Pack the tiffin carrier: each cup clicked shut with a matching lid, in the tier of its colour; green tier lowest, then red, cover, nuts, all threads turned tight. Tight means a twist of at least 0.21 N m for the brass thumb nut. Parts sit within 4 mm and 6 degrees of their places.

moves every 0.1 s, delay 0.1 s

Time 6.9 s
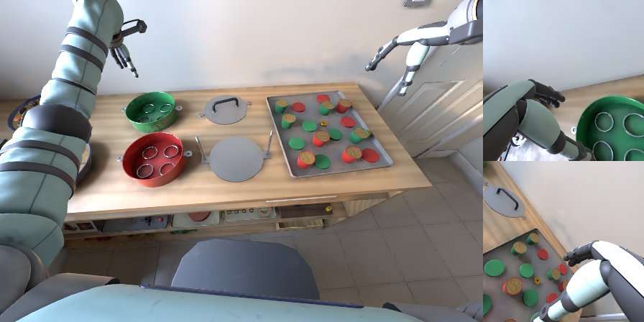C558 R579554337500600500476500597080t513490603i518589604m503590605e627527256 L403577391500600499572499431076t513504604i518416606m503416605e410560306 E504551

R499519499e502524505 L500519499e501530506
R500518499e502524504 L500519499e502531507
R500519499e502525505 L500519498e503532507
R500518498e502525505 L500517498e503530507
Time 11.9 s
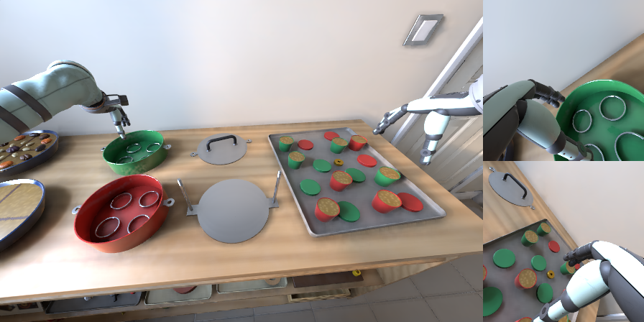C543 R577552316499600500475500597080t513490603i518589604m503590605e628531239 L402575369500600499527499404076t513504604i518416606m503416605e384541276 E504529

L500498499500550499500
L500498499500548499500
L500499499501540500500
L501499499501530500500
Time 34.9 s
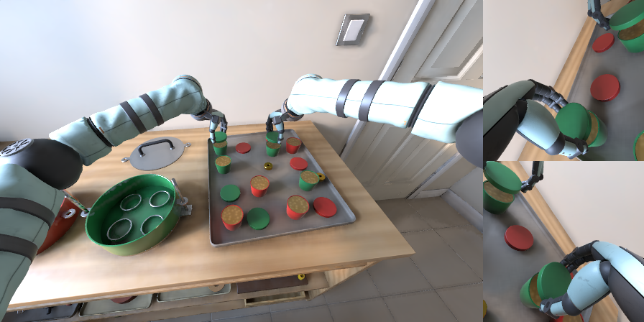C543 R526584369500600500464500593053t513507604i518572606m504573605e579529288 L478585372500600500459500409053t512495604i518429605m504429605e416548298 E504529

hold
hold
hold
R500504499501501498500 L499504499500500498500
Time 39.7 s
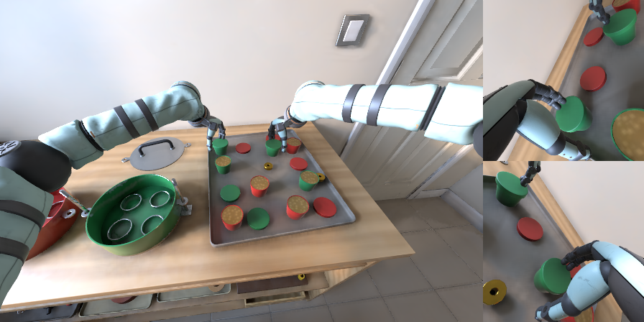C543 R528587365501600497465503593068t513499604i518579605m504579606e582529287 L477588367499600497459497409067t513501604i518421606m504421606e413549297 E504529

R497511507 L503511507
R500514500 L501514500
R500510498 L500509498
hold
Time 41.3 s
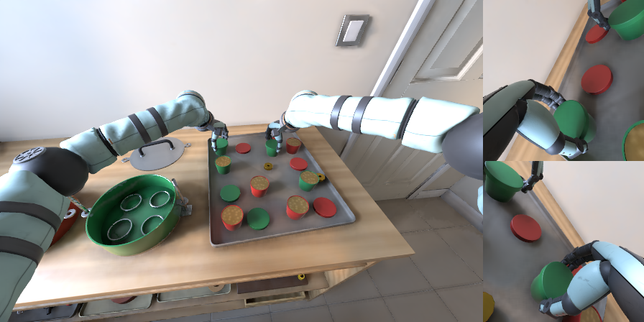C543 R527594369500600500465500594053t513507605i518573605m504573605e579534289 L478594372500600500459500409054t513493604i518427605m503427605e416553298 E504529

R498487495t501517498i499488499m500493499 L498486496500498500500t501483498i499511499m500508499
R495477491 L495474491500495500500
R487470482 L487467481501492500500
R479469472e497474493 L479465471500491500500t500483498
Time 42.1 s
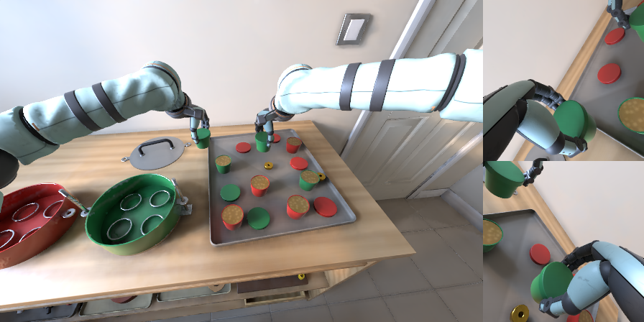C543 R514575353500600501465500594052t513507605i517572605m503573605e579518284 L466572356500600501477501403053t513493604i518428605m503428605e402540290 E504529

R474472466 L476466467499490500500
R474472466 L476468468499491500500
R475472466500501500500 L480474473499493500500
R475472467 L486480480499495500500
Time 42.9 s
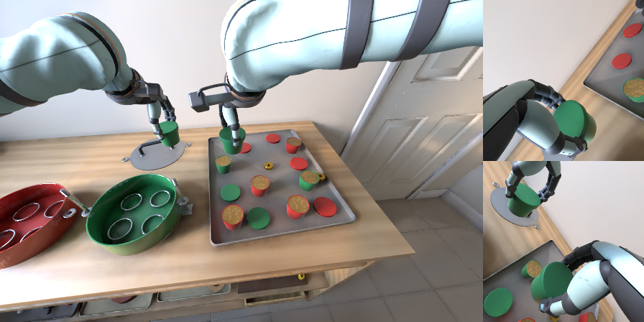C543 R492552326500600501466499594052t513507605i517572605m503573605e569497274 L452556339501600500495500400053t513493604i518428605m503428605e389527276 E504529

R493490489
hold
Rt500517498m501493499
hold
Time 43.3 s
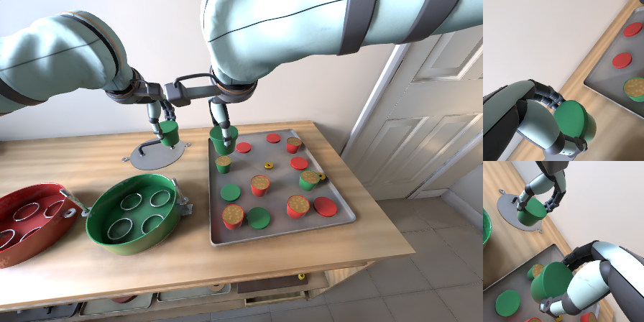C543 R489549322500600500466500594052t513507605i517572605m503573605e566494272 L452556338500600500495500400053t513493604i518428605m503428605e389527276 E504529

R501499499500501500500
hold
B500502504
B501508518
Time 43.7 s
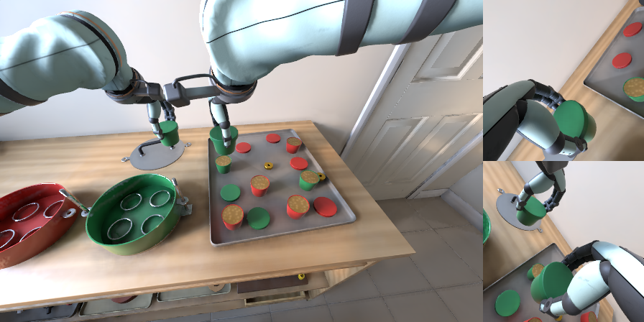C543 R489550322500600500467500594052t513507604i517572605m504573605e566494272 L452556338500600500495500400053t513493604i518428605m503428605e389527276 E504529

R500498499 B502516536
Lt499483498i500510500m501507499 B503523550
B503527557
B503527557
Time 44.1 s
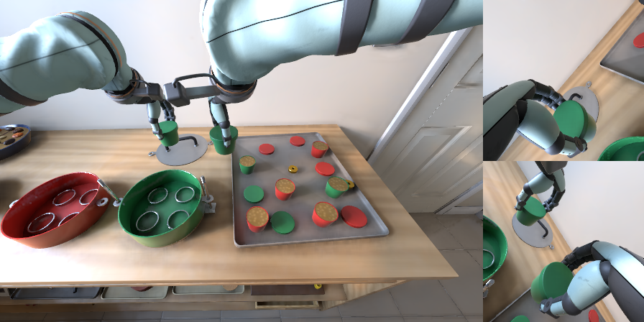C543 R489550322500600500467500594052t513507604i517572605m504573605e568494270 L452556338500600500495500400053t512493604i518427605m503427605e391527278 E504529

B502523550
B501516536
B501507518
hold
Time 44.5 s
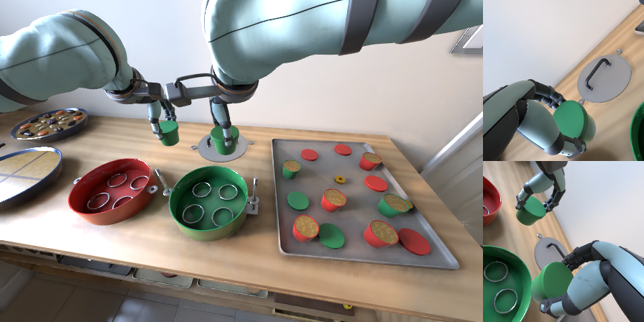C543 R490549322501600500467500594052t513507604i517572605m504573605e569494271 L453556338501600500495500400053t511493604i518428605m504427605e392527276 E504529

hold
Lt502483499
hold
hold
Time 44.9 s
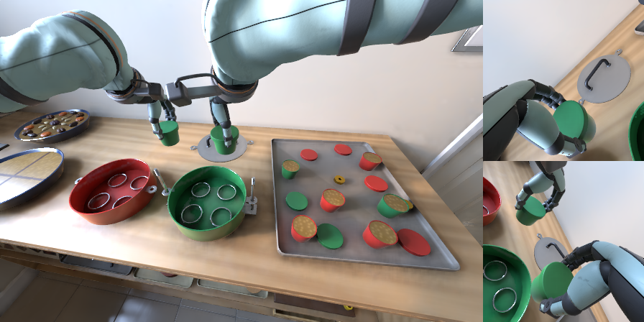C543 R489550322500600500467500594052t513507604i517572605m504573605e565494272 L452556338500600500495500400053t511493604i518428605m504427605e388527276 E504529

hold
hold
hold
hold
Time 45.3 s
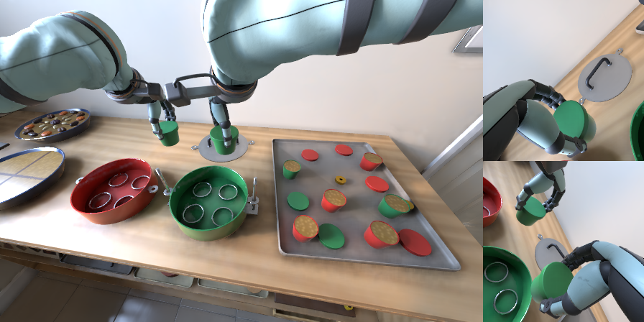C543 R489549322500600500467500594052t513507604i517572605m504573605e566494272 L452556338500600500495500400053t512493605i518428605m504427605e389527276 E504529

hold
R499512498500497500500
R499527498500493500500
R500540500500489500500
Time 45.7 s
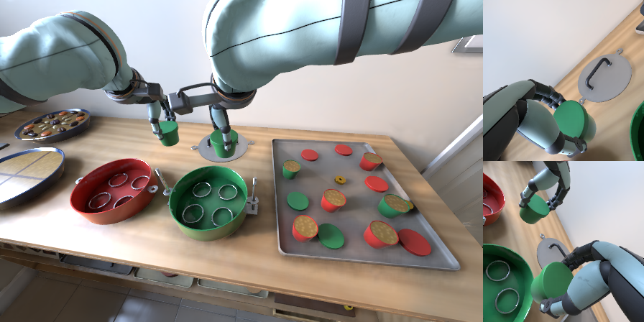C543 R489554322501600500464500593052t513507604i517572605m504573605e566495273 L452556339500600500495500400053t512493605i518428605m504427605e389527276 E504529

R501549500500487501500
R500553499500487501500 L501498499t502483498i498510500
R500550498500487501500
R500540498500489500500
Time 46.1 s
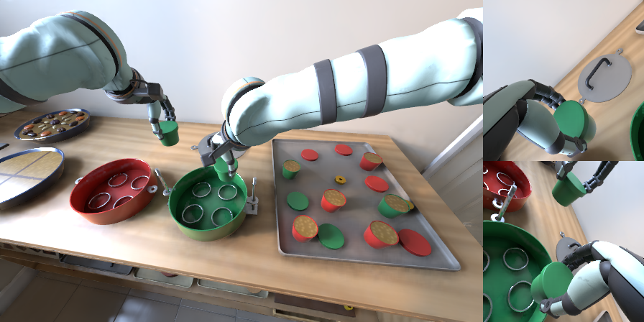C543 R488576322500600500447500585052t513507604i517572605m504573605e569506281 L452556338500600500495500400053t512493605i518427606m504427605e389527276 E504529

R500529498500492500500e501521511
R501515498500496501500e500510505
Re499504502
hold
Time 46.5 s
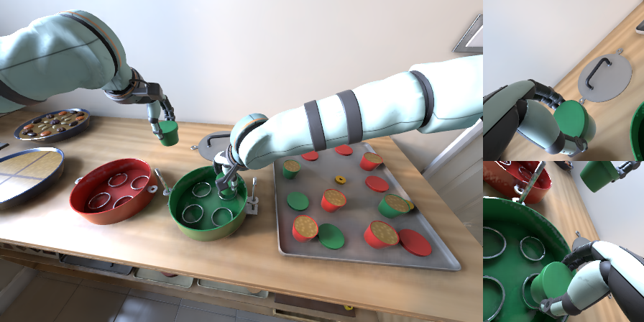C543 R488587322500600500439500579052t513507604i517572605m504572605e570515285 L452556338500600500495500400053t513492605i517427606m503427605e389527276 E504529

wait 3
R501498499
R501498500
hold
hold
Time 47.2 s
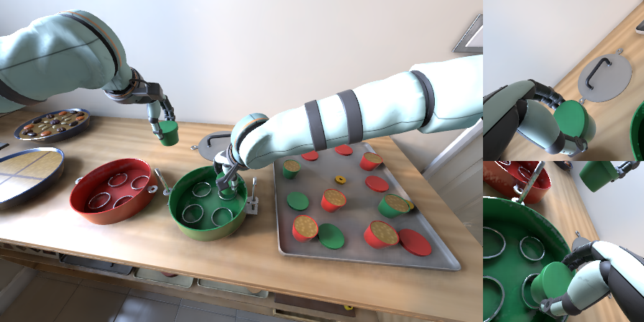C543 R488587322500600500439500579052t513507604i517572605m504572605e570515285 L452556338500600500495500400053t513492605i517427606m503427605e389527276 E504529

Lt499483498i500511499
hold
R500500498
R499503497
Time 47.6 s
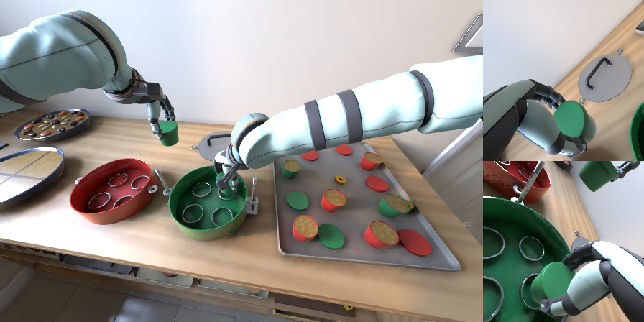C543 R488587322499600500439500579052t513507604i517572605m504572605e570515285 L452556338500600500495500400053t512493604i518428605m503427605e389527276 E504529

R499506497
R500507498
R501507499
R501506499
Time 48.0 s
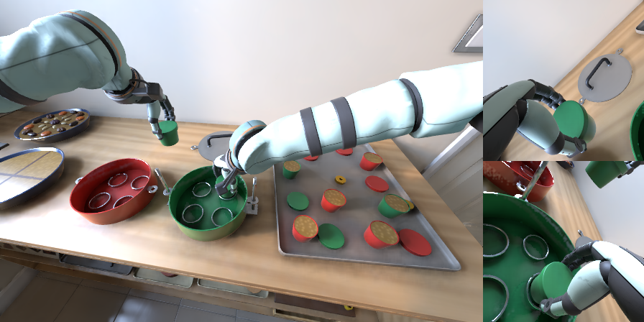C543 R488590322500600500439500579052t513507604i517572605m504572605e569517286 L452556338500600500495500400053t512493604i518428605m503427605e389527276 E504529

R501503498
hold
R501499499
hold
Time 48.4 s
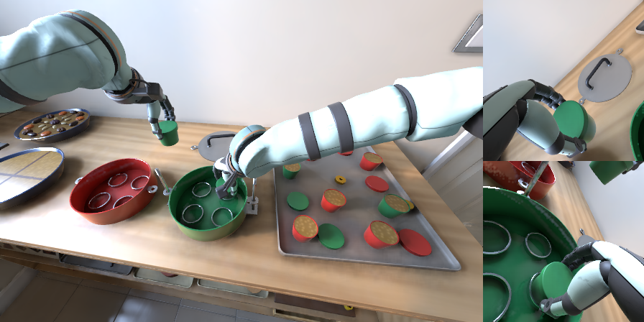C543 R488592322500600500439500579052t513507604i517572605m504572605e569518287 L452556338500600500495500400053t512493604i518428605m503427605e389527276 E504529

Lt502483498
Rt501509500i500494500m500497500 L503501497500502500500
Rt500501500i500500501m500500501 L507506494500507500500
Rt500499500i500501500m500501500 L510512491500512500500
R501498498t500499500i500501500m500502500 L513517489500516500500
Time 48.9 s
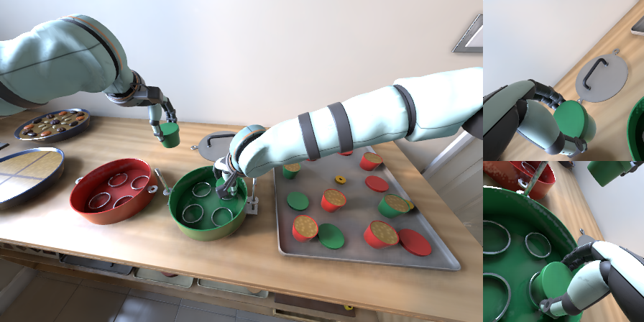C543 R488592322500600500439500579054t513506605i518573605m504573606e569518287 L453557337500600500490500400053t512493604i518428605m503427605e388528276 E504529

R502490499t500498500i500502500 L515519487500518500500
R503476500t500497500i500503500m500503500 L516519487500519500500
R505462502t500494500i500505500m500504500 L516520487500519500500
R508452505t500496500i500503500 L516520486500518500500
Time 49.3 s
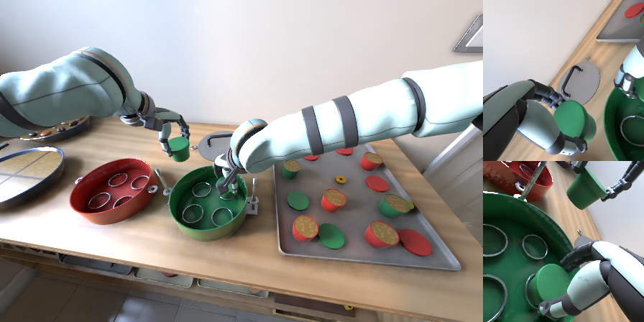C543 R488587322500600500439500579059t513504605i518575606m504575606e570515285 L459566333500600500465500406053t513493604i518428605m503428605e386533275 E504529

R511447508 L515520487500518500500
R512445508 L515520487500518499500
R511451507 L514520489500518499500
R509461506 L512522490500518500500
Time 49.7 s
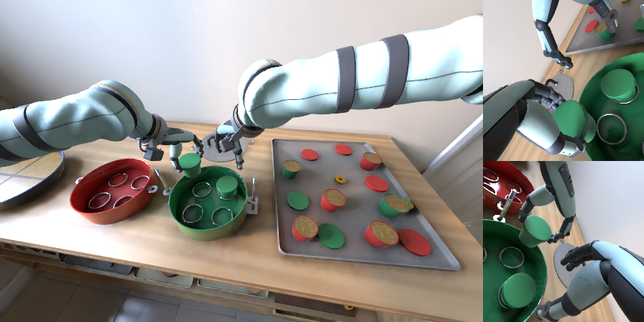C543 R492565326499600500439500579065t513500605i518578606m504579606e575507280 L465576328500600500440500420053t513493604i518428605m503428605e385540276 E504529

R506475504 L508520493500517500500
R503489501 L504516496500513500500
L502510498500508500500
hold
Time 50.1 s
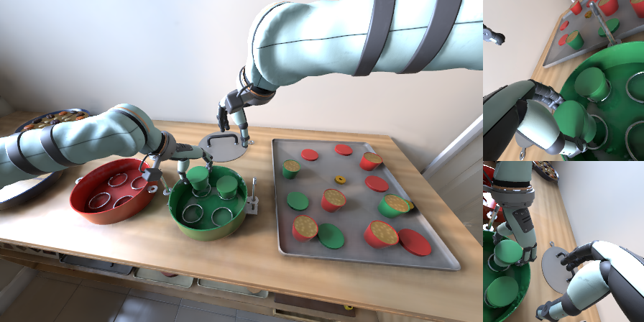C543 R494554328499600500439500579065t513500605i518578606m504579606e576505278 L469585325500600500423500437053t513493604i518428605m503428605e385546277 E504529

hold
hold
hold
L499502499
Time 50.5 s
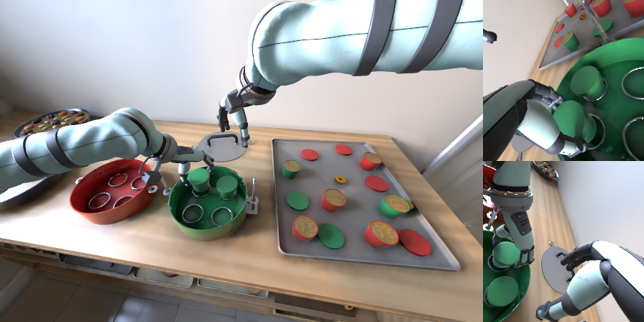C543 R494554328499600500439500579065t513500605i518578606m504579606e576505278 L469586325500600500421500439053t513493604i518428605m503428605e385547277 E504529

L498506498
L499508498
L501508499
L501506499
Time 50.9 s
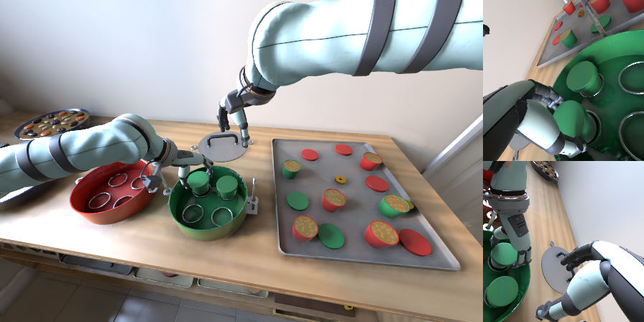C543 R494554328500600500439500579065t513500605i518578606m504579606e576505278 L468590325500600500421500439053t513493604i518428605m503428605e385548276 E504529

L501504499
L501502499
hold
hold
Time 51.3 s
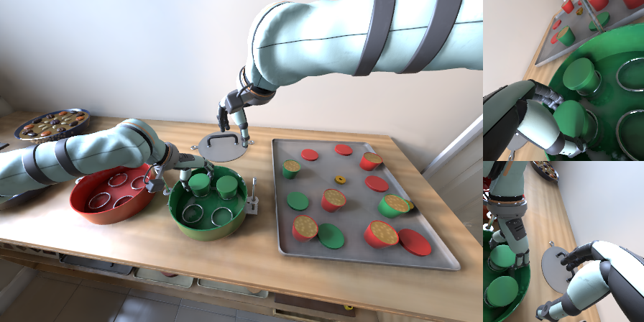C543 R494554328500600500439500579065t513500605i518578606m504579606e576505278 L468592325500600500421500439053t513493604i518428605m503428605e385550277 E504529

R508488497500499500500t500497500i500503500m500503500 Lt500491500i500505500m500504500
R517479493500498500500 Lt500501500i500501500m500501500
R533484488500497500500 L500498498i500499500m500499500
R546493484500496500500e542503481 L501496498t500501500i500498500m500498500
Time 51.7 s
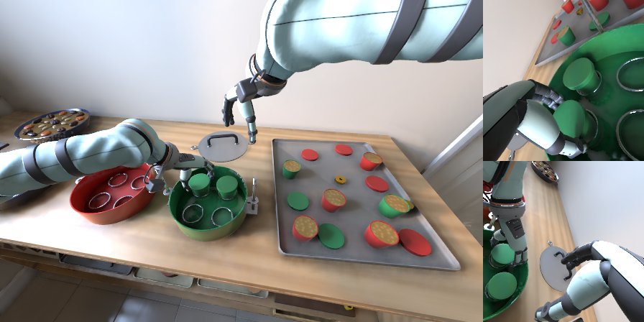C543 R500549326500600500437500578071t513498605i518581606m504581606e580504276 L468592325500600500421500439055t513494604i518427605m503427605e385550277 E504529

R552498482500496500500 L502485499500499500500t500501500i500498500m500498500
R554499482500496499500 L505472500500497500500t500502500i500498500m500497500
R553499482499497499500 L517465503500495500500t500509500i500492500m500492500
R549502483499497500500 L530464507500494500500t500508500i500494500m500494500
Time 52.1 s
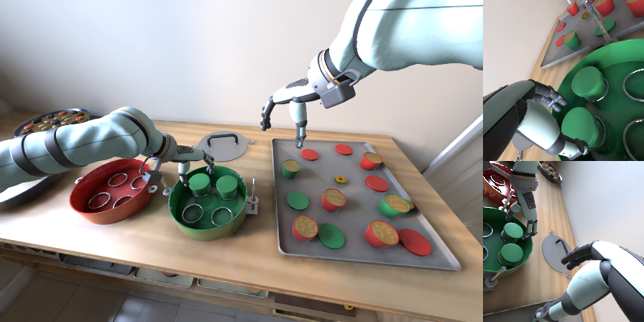C543 R522549319500600501433499574071t513497605i518581606m504581606e599506266 L470584325500600500423500436060t513496604i518424605m503424605e385547277 E504529

R536510488500497500500 L538466509500493500500t500505500
R520517493500497500500 L542469510500493500500
R507512497499498499500 L542470511500494500500
R501503498 L541469510501494500500
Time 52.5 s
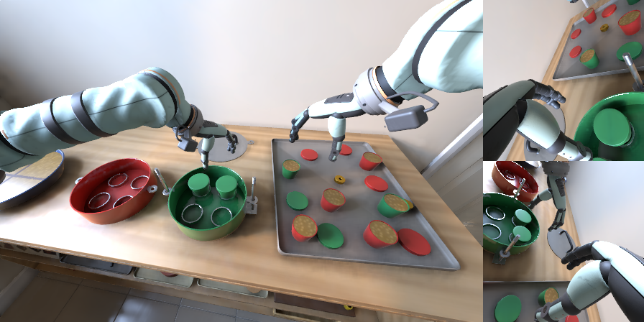C543 R534554315499600501430499571071t513497605i518581606m504581606e612513257 L486570330500600499430499429072t513503605i518419605m503419605e398540288 E504529

R499499498 L540469509501494500500
L540470509501494500500
L533475507501495499500
L524483505501496499500
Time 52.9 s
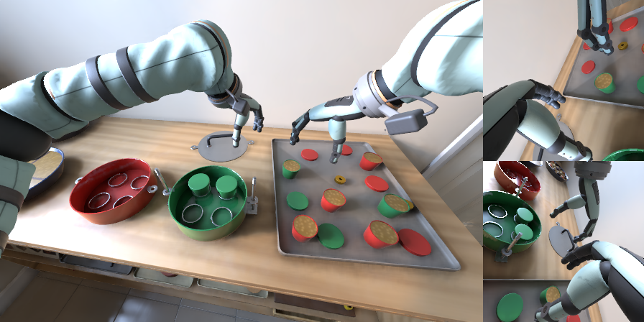C543 R534554315500600500430500571071t513497605i518581606m504581606e612513257 L504558334499600499436499423072t513503605i518419605m503419605e418531296 E504529

L512490503
L502496500
hold
hold
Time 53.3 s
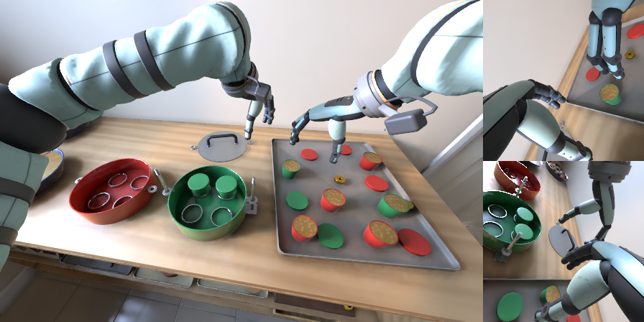C543 R534554315500600500430500571071t513497605i518581606m504581606e612513257 L509554335500600500438500421072t513503605i518419605m503419605e425527297 E504529

hold
hold
L499499499
R498499499 L498499500
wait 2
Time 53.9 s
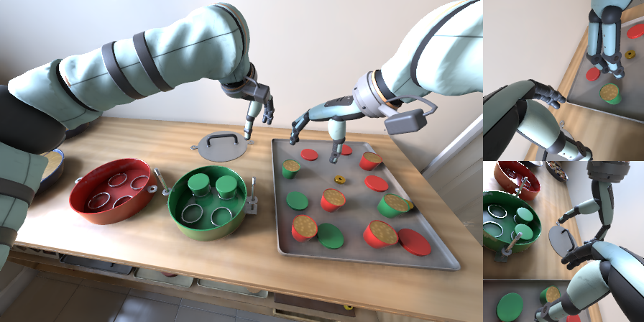C543 R534554315500600500430500571071t513497605i518581606m504581606e612513257 L509555336500600500438500421072t513503605i518419605m503419605e424528297 E504529

hold
B500500499
B496502490
B490504473
L499497496 B484506456
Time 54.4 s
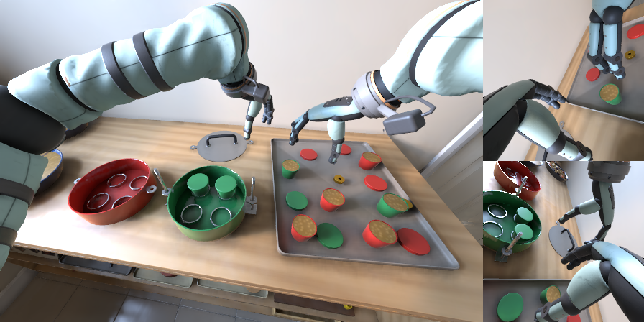C544 R534555315500600500430500571071t513497605i518581606m504581606e612513256 L508555335500600500438500421072t513503605i518419605m503419605e424528296 E504529

R500496495 B480508444
B479509441
B480509444
B484507455
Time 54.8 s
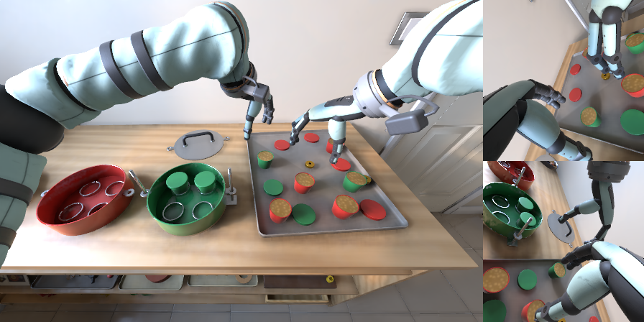C543 R534554314500600500430500571071t513497605i518581606m504581606e612513257 L508554335500600500438500421072t513503605i518419605m503419605e424528297 E504529

B490504471
hold
hold
hold
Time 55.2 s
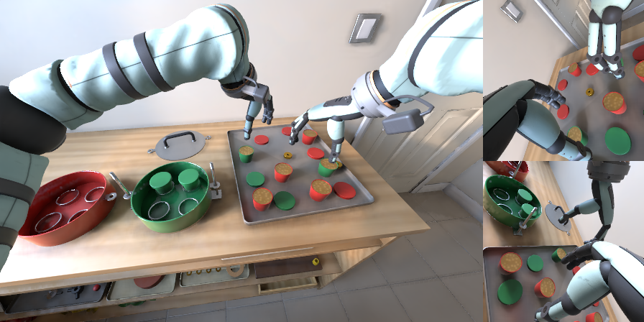C543 R534555315500600500430500571071t513497605i518581606m504581606e612513258 L509555336500600500438500421072t513503605i518419605m503419605e425528298 E504529

hold
hold
hold
hold
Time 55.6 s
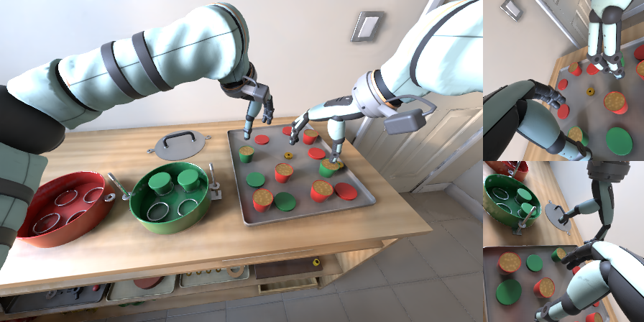C543 R534554315500600500430500571071t513497605i518581606m504581606e612513257 L508555335500600500438500421072t513503605i518419605m503419605e424528297 E504529

hold
hold
hold
R497510498500499500500 L499510498500498500500
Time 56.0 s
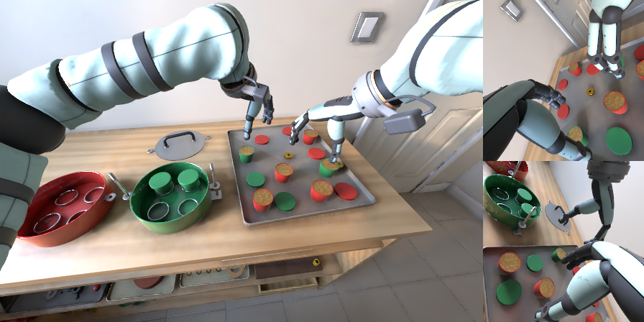C543 R534555315500600500430500571071t513497605i518581606m504581606e612513257 L508555336500600500438500421072t513503605i518419605m503419605e424528297 E504529

R495523498500498500500 L500523498500496500500
R494535500500497500500 L500535499500494500500
R492543501500497500500 L500543499500493500500
R491546500500497500500 L500546499500492500500
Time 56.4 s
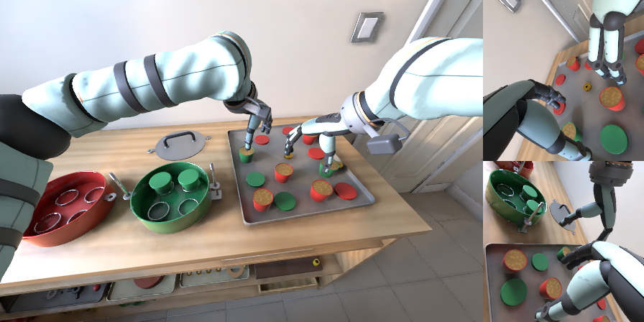C543 R533564315500600500428500569071t513497605i518581606m504581606e612516260 L509564336500600500443500418072t513503605i518419605m503419605e424532298 E504529

R491546499500496500500 L500546499500492500500
R492545499501496500500e495520517 L500545498500492500500
R493544499501496500500e494518516 L500543498500492500500
R495535498500497500500e495517513 L499535499501494500500e503515502
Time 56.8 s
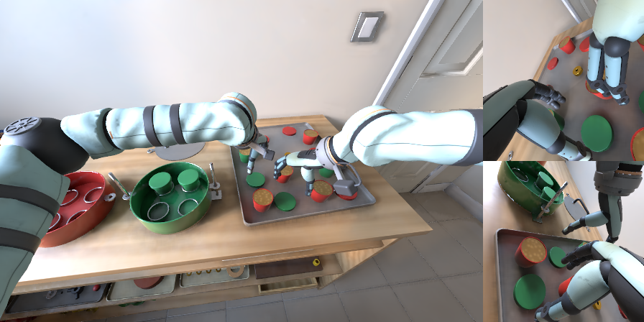C543 R529585315500600500424500565071t513497605i518581606m504581606e610525266 L509585335500600500453500412072t513503605i518419605m503419605e424541300 E504529

R498525499500498500500 L499525499501496500500e504517502
R499512499 L500511498
L500503498500499500500
hold
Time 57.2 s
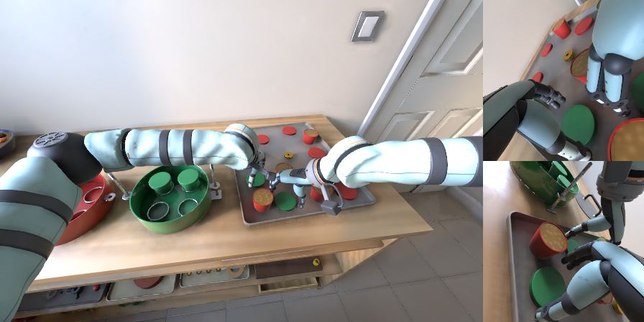C544 R528597315500600500422500563071t513497605i518581606m504581606e609530270 L509597335500600500459500409072t513503605i518419605m503419605e426548300 E504529

hold
R500503498t500503500i500498500m500498500 L499503499t500497500i500503500m500503500
R500508498t500505500i500496500m500496500 L499508499t500495500i500505500m500505500
R500510499i500496500m500496500 L499510499i500505500m500505500
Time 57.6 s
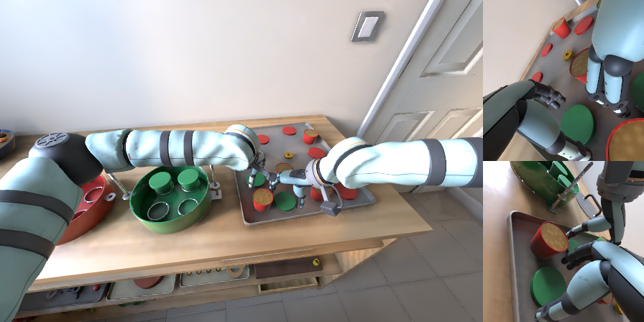C543 R528598315500600500422500563070t513498605i518581606m504581606e609530270 L509598335500600500460500409070t513502605i518419605m503419605e426548300 E504529

R499508499t500504500i500496500m500495500 L500508499t500496500i500505500m500505500
R499504499t500504500i500496500m500495500 L500504499t500496500i500505500m500505500
Rt500504500i500496500m500495500 Lt500496500i500505500m500505500
Rt500504500i500496500 L499502499t500495500i500505500
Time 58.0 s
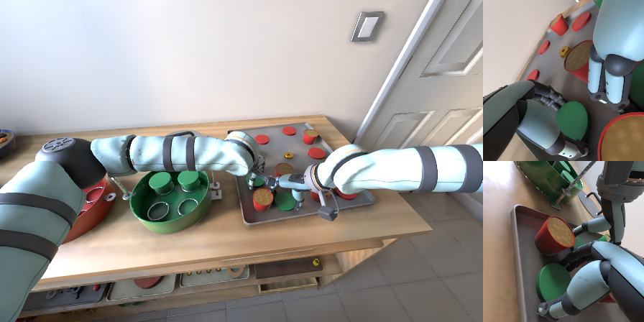C543 R528601315500600501422499563060t513503605i518575606m503577605e609533271 L509601335500600501460501409060t513498605i518426605m503424605e426550301 E504529

Rt500505500i500496500m500495500 Lt500498500i500501500m500505500
Ri500496500m500495500 Lt501500500m500505500
Rt500501500i500496500m500495500
Ri500500499m500500501 Lm500505500
R501499499t500508500i500496500m500498500 L499500500t500493500i500504500m500501500
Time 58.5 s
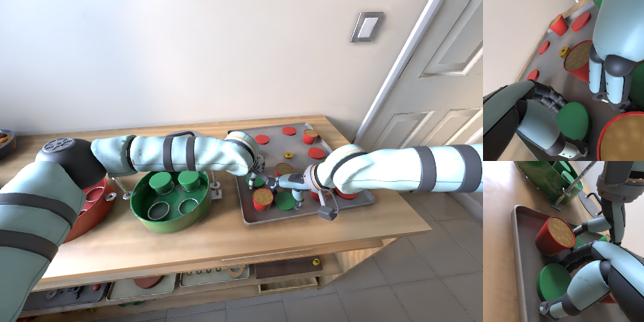C543 R528601315500600500422499563056t513504604i518573605m503573605e609533272 L509601336500600501459501409056t513497604i518428605m503429605e426551301 E504529

R502488500499504499500t501515500i500493500m500497500 L499491501t501486500i499508500m500503500
R505474503500508500500t501518499i500490500m500494500 L498480504t501481499i499511499m500504499
R515465510500511500500i499489500 L495470512m500505499
R526465517500513500500t501517498i499488499m501492499 L493466521t500482499i500512499m501507499
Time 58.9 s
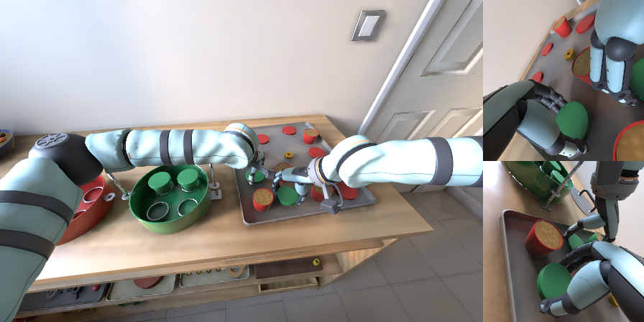C544 R530594316500600500427500569053t513507605i518572605m503573605e610529269 L509595337500600500459500409053t513495604i518429605m503429605e426548300 E504529

R535473524500513500500 L491469530
R541482529500513499500 L490475535
R543486530500513499500 L490478538
R543487530500512500500e504499494 L490482535
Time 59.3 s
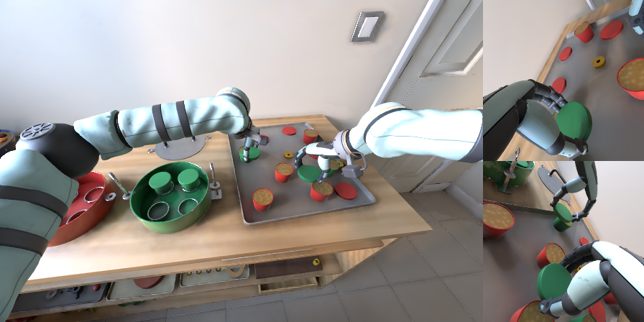C543 R546584328500600500442500582053t513506605i518571605m504572605e614525262 L505584351500600500459500409053t512495605i518429605m504430605e426543300 E504529

R543487529501512500500e502498496 L493495523
R539489527501512499500 L496508511
R528501519500511499500 L497509504
R515512511501509499500
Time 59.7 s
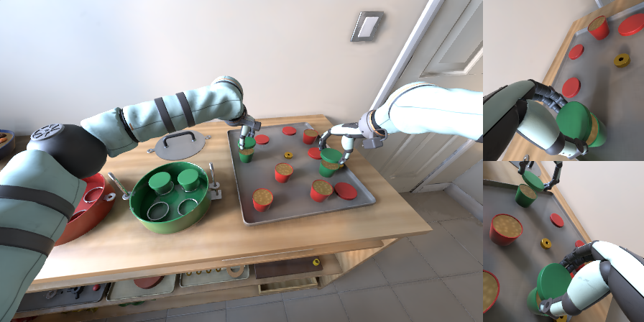C543 R564580340500600499458500591053t513506605i518571605m504572605e616525259 L502583360500600500459500409053t512495605i518429605m504430605e428544301 E504529

R506510504501505499500
hold
hold
hold
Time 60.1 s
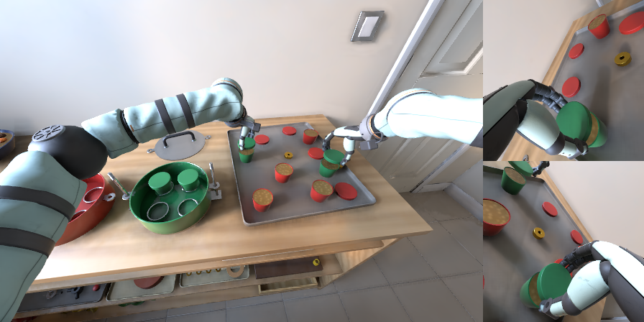C543 R567584342500600500463500593053t513506605i518571605m504572605e616526260 L502584360500600500460500409053t512495605i518429605m504430605e428544301 E504529

Lt502482499m500506500
hold
R499503499 L499502499
R498509499 L499508499
